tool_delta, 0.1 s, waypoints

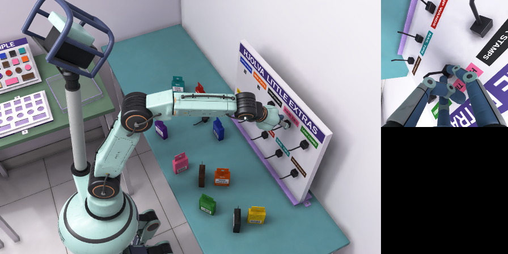R 312 1056 895, 62 73 29, 66 -69 30, 24, tips 0 28 102, 13 6 150, -16 7 152. Base. Camera 2231, -2 76 64, 100 2 0

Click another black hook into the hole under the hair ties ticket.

R501500503501500500485t500500500i488496495m510499497 B500500500
